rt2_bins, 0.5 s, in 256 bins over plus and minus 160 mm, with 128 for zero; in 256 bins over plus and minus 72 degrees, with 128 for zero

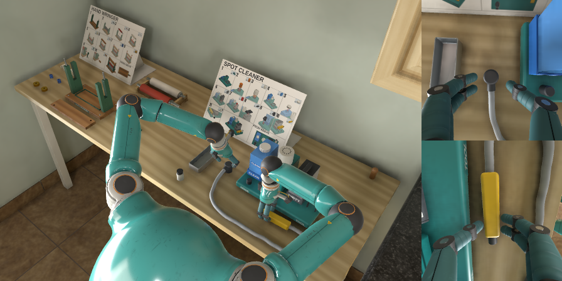R 470 -48 31, 0 -8 -100, -100 -8 0, 30, tips 0 -23 145, 12 24 146, -12 23 146. L 548 207 70, 38 1 -93, 0 -100 -1, 50, tips 0 34 146, 12 -33 147, -12 -33 146. Base. Camera -340 -430 1219, 56 46 -69, 63 -78 0

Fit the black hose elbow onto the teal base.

0 128 128 128 128 128 128 234 128 139 124 128 120 126 128 120 126 134 129 104 128 128 134 154 128 128 128 128 128 128 128 128 128 128 128 128
